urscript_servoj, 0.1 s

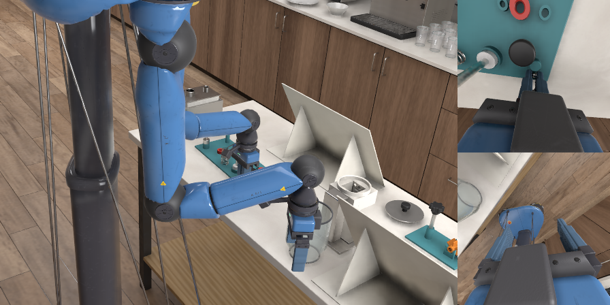R joints 0 -6 118 0 -113 0, 390 -214 193, 0 0 -100, 0 -100 0, 94. L joints 34 -12 94 0 -82 -3, 304 365 23, 0 0 -100, 51 -86 0, 10. Torso joints 827. Base. Camera 151 -1296 1067, 5 87 -49, 100 -2 6
servoj([-0.0033, -0.0964, 2.0671, 0.0017, -1.9677, 0.0013]) # right
rq_move(0) # right
servoj([0.5894, -0.2124, 1.6386, -0.0005, -1.4248, -0.0575]) # left
rq_move(227) # left
set_torso([0.827])
set_base([0.000, 0.000, 0.0000])

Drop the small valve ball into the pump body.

servoj([0.5891, -0.2221, 1.6918, -0.0004, -1.4680, -0.0574]) # left
rq_move(254) # left
set_base([0.000, 0.000, -0.0003])
